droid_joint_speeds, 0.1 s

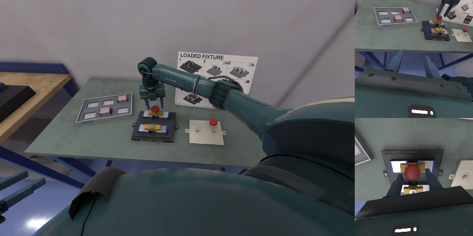R joints 64 19 -63 66 -120 95 57, 567 -139 111, 0 0 -100, -30 -95 0, 57. L joints -37 49 31 136 -96 53 -30, 359 278 201, 61 -56 -56, -67 -74 0, 54. Torso joints 486. Base. Head -26 50. Camera 99 -34 570, 58 -28 -76, -44 -90 0

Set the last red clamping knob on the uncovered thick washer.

[-0.14, 0.64, 0.05, 0.74, 0.19, 0.07, -0.44, 0.45, 0.00, 0.00, 0.00, -0.01, 0.01, 0.00, -0.01, 0.51, 0.000, 0.000, 0.000, 0.00, 0.00, 0.00]
